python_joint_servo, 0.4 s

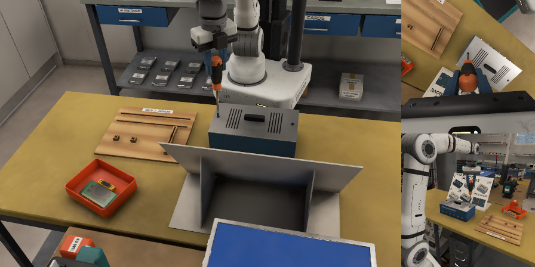R joints -13 9 85 0 85 139, 519 109 1146, 1 0 -100, -82 58 -1, 31. Torso joints 399. Camera 1295 542 1712, -62 -40 -67, -49 87 -7
arm.servo_j([-0.235, 0.152, 1.491, -0.003, 1.491, 2.423])
arm.gripper.move(0.031)
torso.move(0.399)

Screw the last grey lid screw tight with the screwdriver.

arm.servo_j([-0.232, 0.152, 1.480, 0.000, 1.505, 1.792])
arm.gripper.move(0.000)
